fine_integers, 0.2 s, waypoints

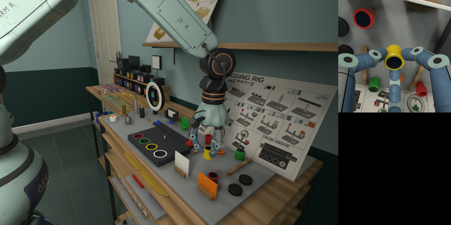R 543 -105 901, 0 0 -100, 1 100 0, 23, tips 0 -20 146, 16 10 146, -16 10 146. Base. Camera 281 -512 1195, 30 89 -35, 95 -32 1
54315,-10494,90104,133,31376,-18,2323,0,-2047,14611,1645,999,14632,-1638,988,14631,0,0,0

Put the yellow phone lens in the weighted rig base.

47769,-4084,90942,-3,31411,-1,883,0,25,13501,-972,-515,12892,987,-517,12888,-32,-27,0
